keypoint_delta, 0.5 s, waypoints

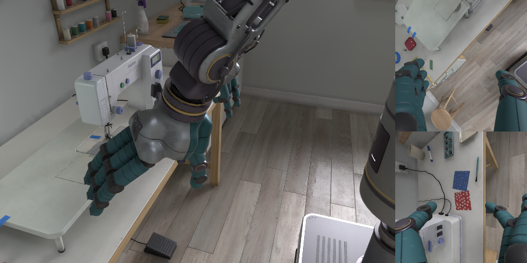R 14 596 1301, -40 76 51, 76 59 -27, 145, tips 0 -88 232, 37 164 206, 0 85 235, -37 164 206. L -106 494 567, -34 92 19, 88 24 42, 202, tips 0 120 232, 37 -117 235, 0 -116 235, -37 -117 234. Camera 1472, 0 53 85, 100 0 0

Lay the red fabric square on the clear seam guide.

R501607510497496501503502500t500500500i500501500m500501500r500501500 L619495467478494526513505460i500500500m500500500r500500500
